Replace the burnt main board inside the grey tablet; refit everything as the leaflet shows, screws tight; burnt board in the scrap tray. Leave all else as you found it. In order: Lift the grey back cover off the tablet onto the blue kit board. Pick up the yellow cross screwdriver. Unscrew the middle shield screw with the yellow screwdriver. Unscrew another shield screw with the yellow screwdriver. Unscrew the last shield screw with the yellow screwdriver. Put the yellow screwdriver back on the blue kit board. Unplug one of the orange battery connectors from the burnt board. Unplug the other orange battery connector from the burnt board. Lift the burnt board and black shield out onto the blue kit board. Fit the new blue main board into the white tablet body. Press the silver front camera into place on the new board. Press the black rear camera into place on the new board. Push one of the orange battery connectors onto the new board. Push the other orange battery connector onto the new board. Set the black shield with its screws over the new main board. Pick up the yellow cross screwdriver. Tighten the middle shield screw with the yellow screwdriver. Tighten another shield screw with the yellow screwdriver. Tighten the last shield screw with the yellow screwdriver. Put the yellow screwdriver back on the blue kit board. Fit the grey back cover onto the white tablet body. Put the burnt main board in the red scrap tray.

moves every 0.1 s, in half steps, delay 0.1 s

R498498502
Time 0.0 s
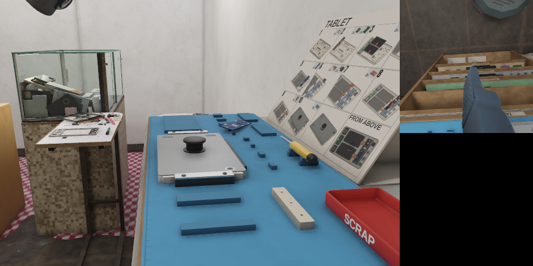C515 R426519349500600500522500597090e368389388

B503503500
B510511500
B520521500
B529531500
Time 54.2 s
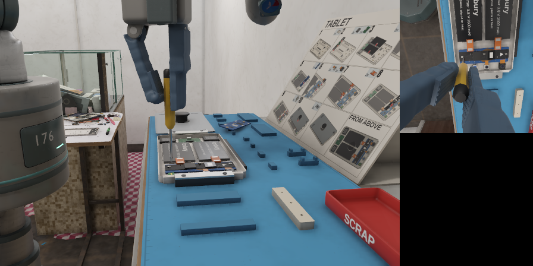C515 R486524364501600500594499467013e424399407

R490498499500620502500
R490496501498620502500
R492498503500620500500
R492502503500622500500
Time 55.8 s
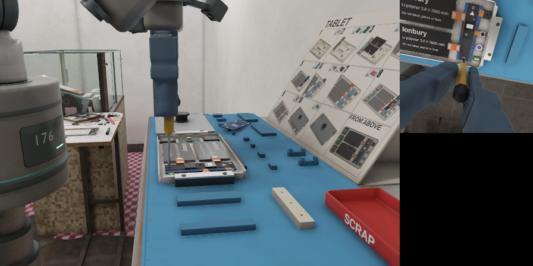C515 R484526363499600500514500401013e425400406

R504502504500380498500
R504502506500380498500
R502502506500380498500
R501502508500380498500
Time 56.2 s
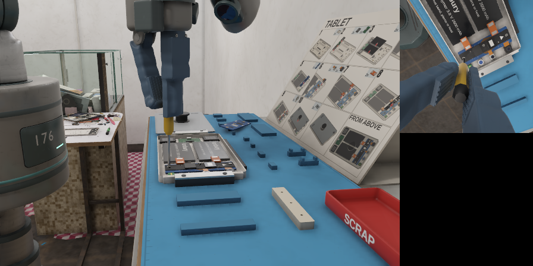C515 R485526364499600500585501447012e425400406

R501502508500380498500
R501502508500378500500
R499502508500378500500
R497502508500380500500
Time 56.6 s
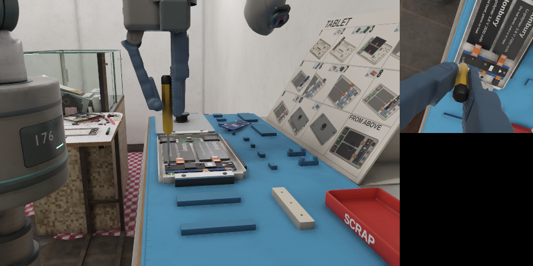C515 R485526365500600500595500531013e425400406

R494502506500380498500
R494502506500380500500
R494502504500380500500
R494502504500378500500
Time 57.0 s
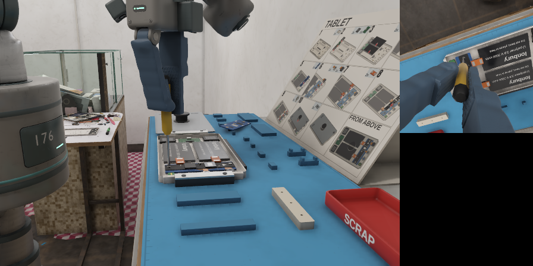C515 R485526366500600500537500593013e425399407

R492502503500378500500
R494502502500380500500
R494502500498380500500
R494502498498380500500
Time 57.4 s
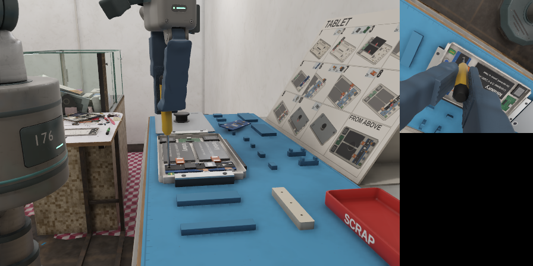C515 R483526366500600500452500588013e424399407

R494502498500380500500
R496502496500380500500
R496502496498380498500
R498502496498380498500
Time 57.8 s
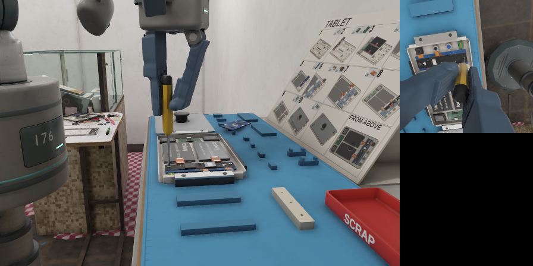C515 R483526365500600501402499520013e424399407

R498502496498380498500
R500502496498386500500
R500502500498428498500
R500502502498472498500
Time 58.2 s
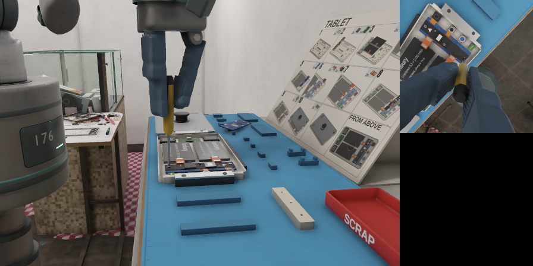C515 R482526364500600501419500442013e424399406

hold
hold
R500494502
R500488502500506500500
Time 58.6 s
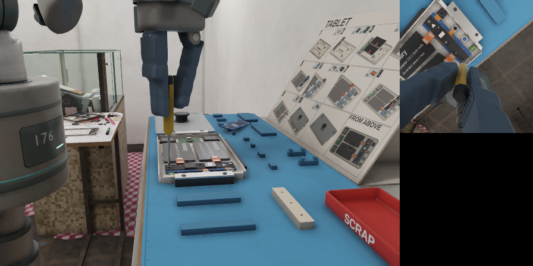C515 R482526364500600500422500438013e424399406

R498486504500532498500
R496490506500562498500
R497496508500592500500
R499498508500610502500
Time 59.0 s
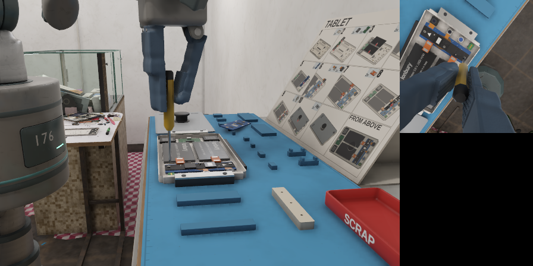C515 R482524364501600500406501465012e423398407

R501498508500620500500
R501498508500622500500
R503498508502622500500
R504498506502622500500
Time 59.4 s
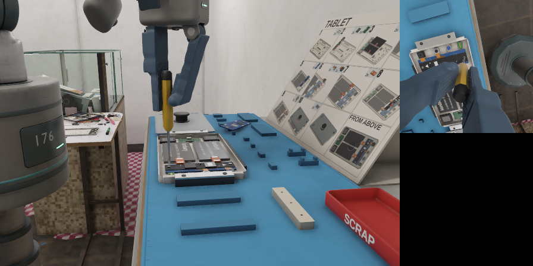C515 R483524366500600500413500549012e423398408

R504496504500622498500
R504496504500622498500
R504496504500622498500
R504498502500622500500
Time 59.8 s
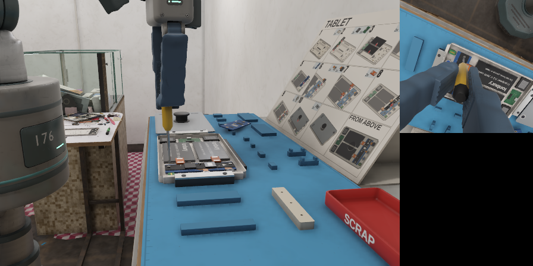C515 R484524366500600500484500599012e424398408

R504498500500622500500
R504498498500622498500
R502496496500622498500
R500496496500622498500
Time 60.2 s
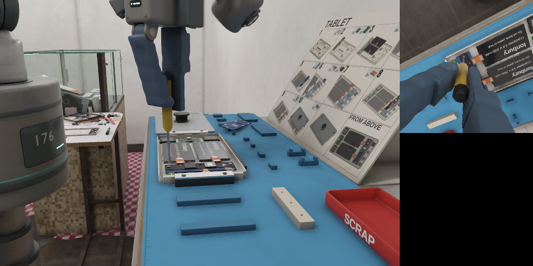C515 R485525365500600500567499574012e424399407

R498496496498622500500
R498498496498622500500
R498498496500622500500
R496498496500622500500
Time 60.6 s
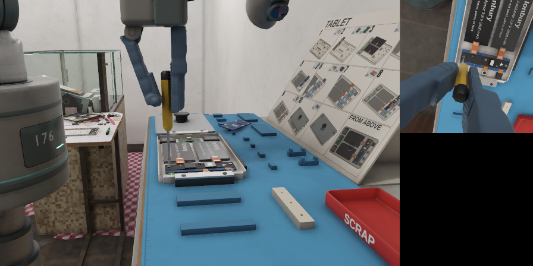C515 R485525364500600500600500494013e424399407

R494498498500622500500
R492500501498614500500
R494500500498574500500
R498500502
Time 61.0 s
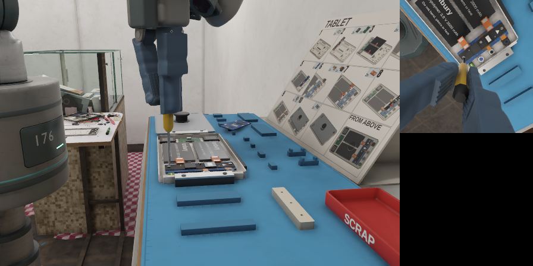C515 R484525363501600500562499422013e424399406

R500504502500504502500
R498508502500492502500
R500504504500452500500
R502502504500408498500
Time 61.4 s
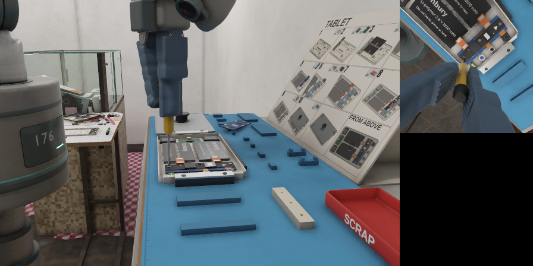C515 R484526363500600500563500422013e425400406

R502502506500386500500
R503502508500382500500
R501502508500380500500
R499502508500380498500
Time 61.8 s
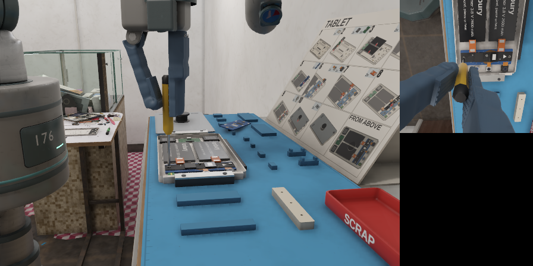C515 R485526364499600500600500492013e425400406

R499502508500380500500
R499502508500380500500
R496502506500380500500
R494502506500380500500
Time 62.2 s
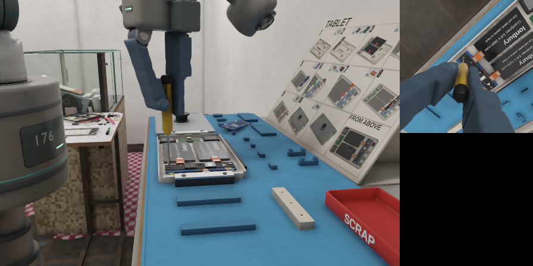C515 R485526365500600500571501571013e425400407

R494502504500380500500
R494502504500380500500
R494502502500380500500
R494502502500380500500
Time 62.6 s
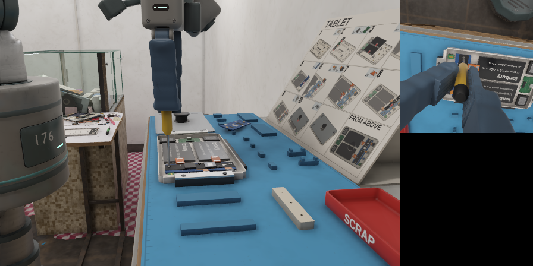C515 R484526366500600500492500600013e425399407

R494502500500380500500
R494502500500380500500
R494502498500382500500
R494502498498382498500
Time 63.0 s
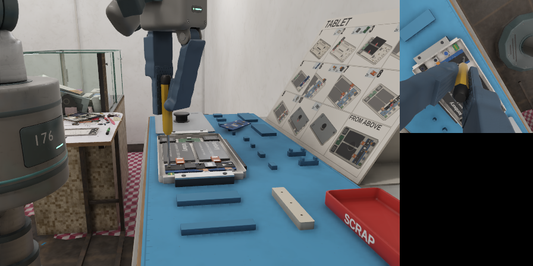C515 R483526366500600500419499558013e424399407

R496502496498380498500
R498502496498380500500
R500502496498380500500
R500502496498388500500
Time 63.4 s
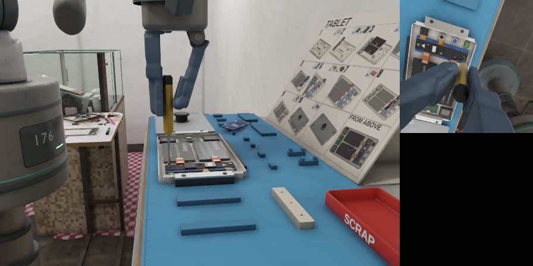C515 R482526365499600501403500476013e424399407

R500502498498428498500
hold
R498502502
hold
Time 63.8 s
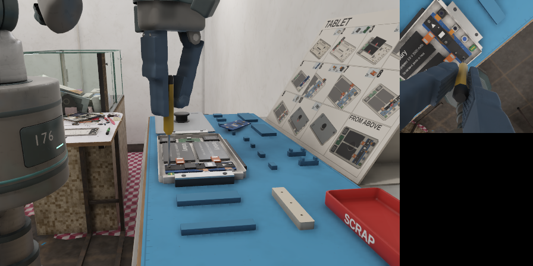C515 R482526364500600500422500438012e424399406

hold
R500494502500498500500
R500488502500504500500
R498486504500530498500
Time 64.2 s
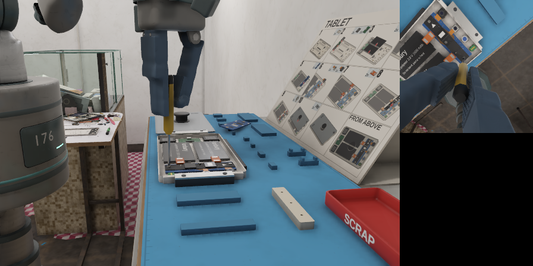C515 R483525364499600500422500438012e424399407

R496490506500562498500
R497496508500592500500
R499498508500612500500
R501498508500620500500
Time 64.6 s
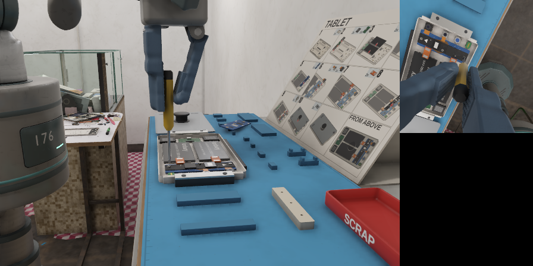C515 R482524365500600500401500484013e423398407

R503498508502622500500
R503498508502622500500
R504498506502622500500
R504496506500622498500
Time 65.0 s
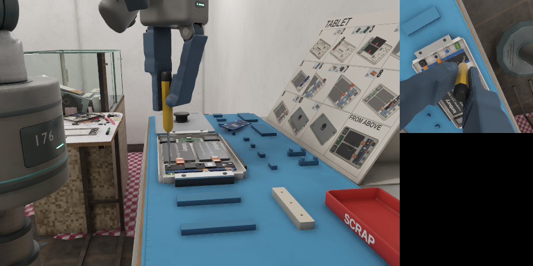C515 R483524366500600500426500567013e423398408

R504496504500622498500
R504496502500622498500
R504498500500622500500
R504498500500622500500
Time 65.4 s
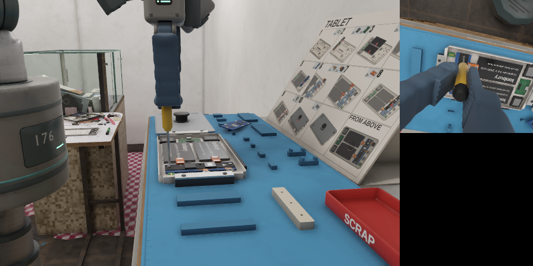C515 R484524366500600500506500600013e424398408

R504498498500622498500
R502496498500622498500
R500496496500622500500
R500496496498622500500
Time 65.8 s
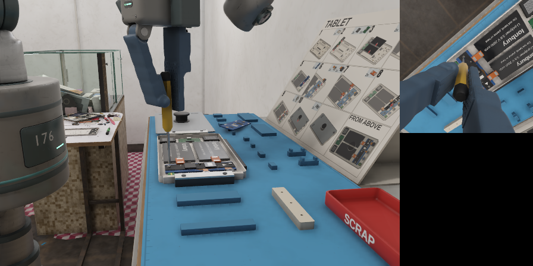C515 R485524365500600501582499558013e424399407

R498498496498622500500
R496496496498622500500
R494496496500624500500
R494498498500624500500
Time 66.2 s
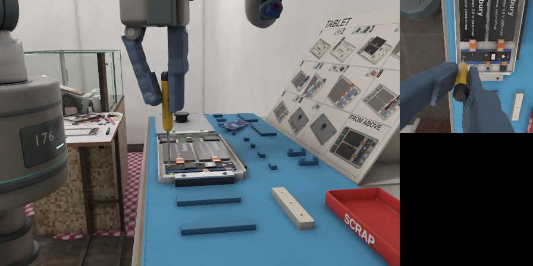C515 R485524364500600500596500472013e425399407

R494502498498614500500
R494502500498572500500
R496502502
R498502502500504500500
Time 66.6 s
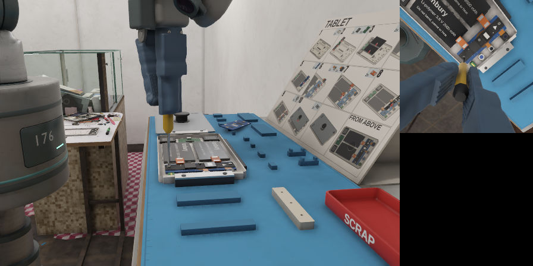C515 R484525363500600500559500419013e424399406

R500506502500492500500
R502506504500452500500
R502504506500408500500
R505504508500386500500
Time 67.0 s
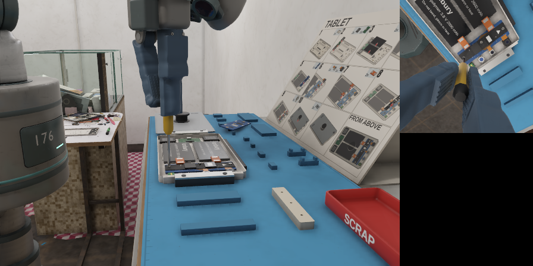C515 R485526363500600500575500434013e425400406

R503504508500380500500
R501504508500380500500
R499504508500380498500
R499504508500380500500
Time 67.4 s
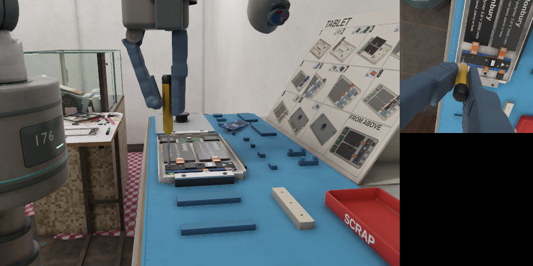C515 R485526364500600500599501514013e425400407

R497504508500380500500
R496504506500380500500
R494504506500380500500
R494504504500380500500
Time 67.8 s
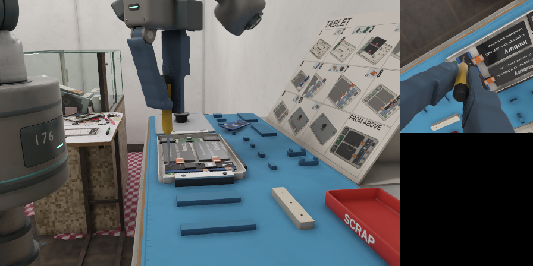C515 R485525366500600500554500584013e425399407

R494504504500380500500
R494504502500380500500
R494504502500380500500
R494504500500380500500
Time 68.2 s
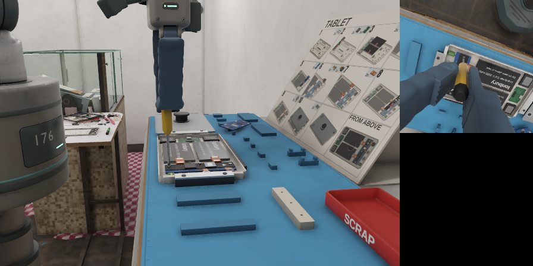C515 R484525366500600500481500598013e424399408

R494504500498380500500
R494504498498380500500
R494504498498380500500
R496504496500380500500
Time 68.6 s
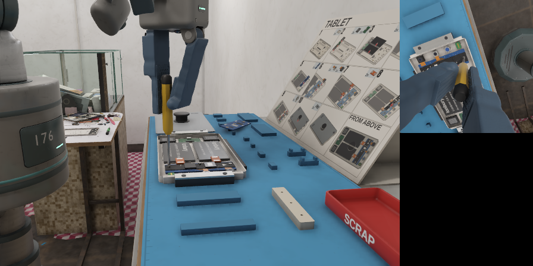C515 R483525366500600500413500549013e424399407

R498504496500380500500
R498504496498380500500
R500504496498388498500
R500504498498428498500
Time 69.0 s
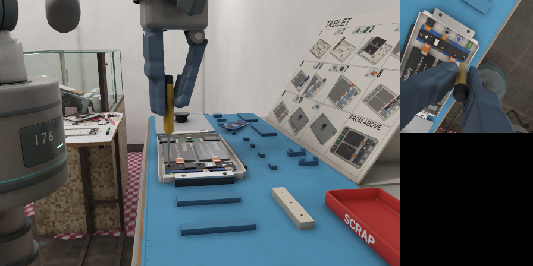C515 R482525364500600500410500455013e424399407

hold
hold
hold
R500496502
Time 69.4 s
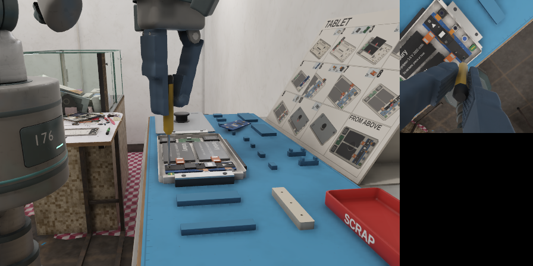C515 R482525364500600500422500438012e424399407

R500488502500504500500
R498486504500530498500
R496490506498562498500
R497496508500592500500
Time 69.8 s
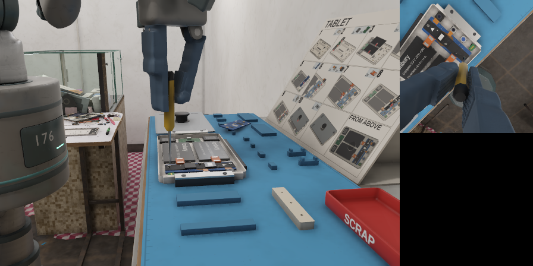C515 R482524364500600500413500450012e423398407

R501498510502610500500
R501498508502620500500
R501498508500622500500
R502496506500622500500
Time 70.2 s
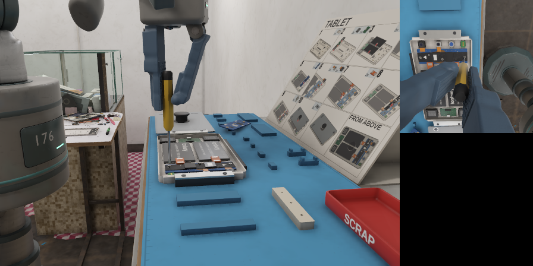C515 R483524366500600500404500528012e423398408

R504496506500622500500
R504498504502622498500
R504498504500622498500
R504498502500622498500
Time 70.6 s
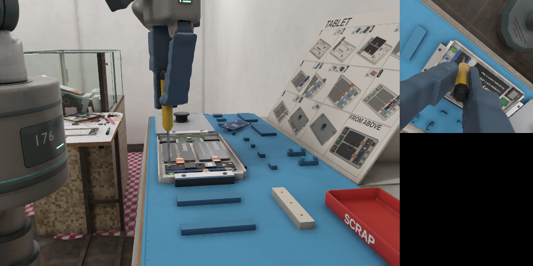C515 R484524366500600500462500593012e424398408

R506496502500622498500
R504496500500622498500
R504496498500622500500
R502498496500622500500
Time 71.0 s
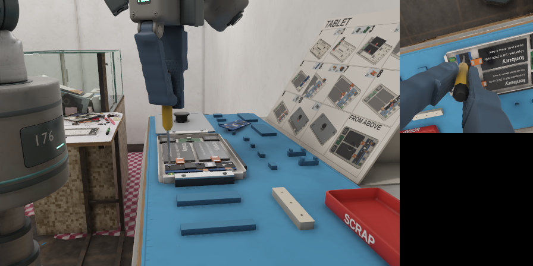C515 R485524366500600500548500587012e424398408

R500498496500622500500
R498496496498624498500
R498496496498624498500
R496496496500622500500
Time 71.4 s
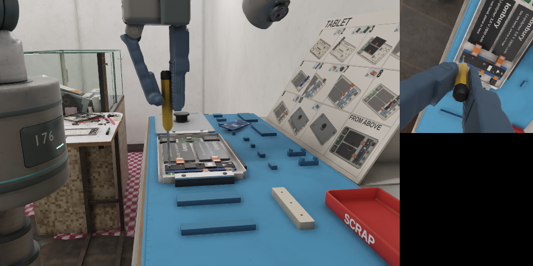C515 R485524364500600500599500516013e424399407

R494498496500622500500
R494500498498622500500
R494500500498614500500
R494500502500572500500
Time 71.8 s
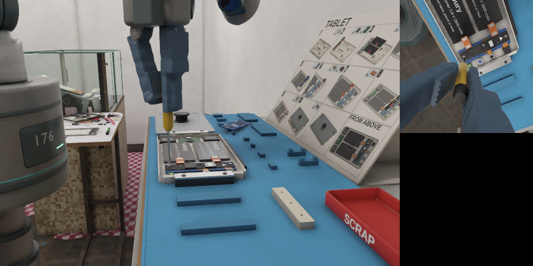C515 R485524363500600500575499433013e424399407

R496500500500528500500
R498504502
R500508502500492500500
R502506504500452500500
